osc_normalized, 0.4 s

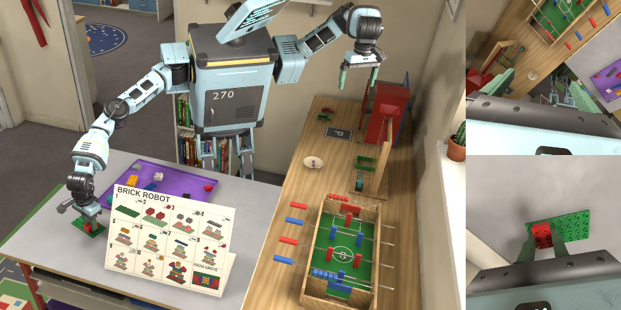R 488 -649 32, 0 0 -100, -76 -65 0, 30. L 473 353 513, 0 0 -100, 0 -100 0, 110. Base. Camera 1686 -426 1175, -78 21 -59, 24 97 3

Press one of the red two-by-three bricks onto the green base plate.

[0.003, -0.001, -0.024, 0.000, 0.000, 0.000, 1.00, 0.000, 0.000, 0.000, 0.000, 0.000, 0.000, -1.00, 0.000, 0.000, 0.000]
